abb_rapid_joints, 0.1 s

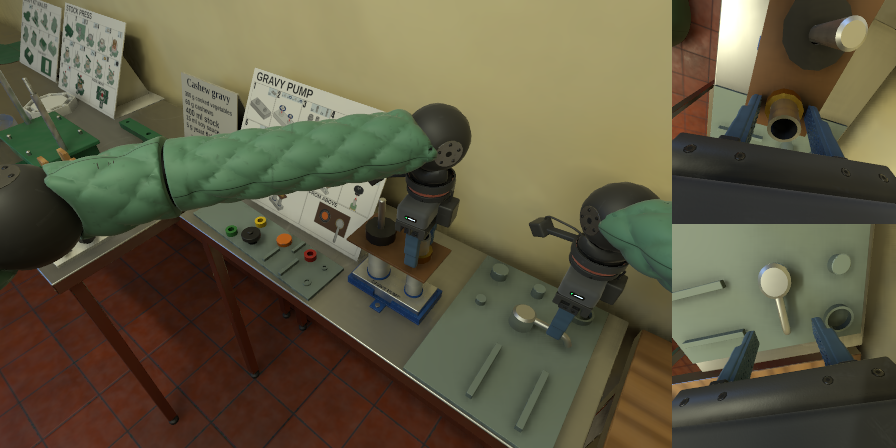R joints -51 112 35 93 103 -71 -44, 742 -647 79, 0 0 -100, 86 -50 0, 65. L joints 92 -17 -90 52 91 -90 135, 798 -413 143, 0 0 -100, 91 -41 0, 53. Torso joints 585. Base. Camera 310 -368 637, 72 14 -68, 16 -99 -3
T_ROB_R: MoveAbsJ [-51.5,112.1,35.2,92.8,102.7,-71.1,-43.6], vmax, fine, tool0;
T_ROB_R: g_MoveTo 64.7;
T_ROB_L: MoveAbsJ [92.0,-17.1,-89.6,52.1,91.4,-90.5,135.0], vmax, fine, tool0;
T_ROB_L: g_MoveTo 52.9;
Set_torso [584.5];
Set_base [0.0,0.0,0.0];

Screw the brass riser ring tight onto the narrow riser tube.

T_ROB_L: MoveAbsJ [92.0,-17.1,-89.6,52.1,91.4,-90.6,135.1], vmax, fine, tool0;
T_ROB_L: g_MoveTo 12.9;
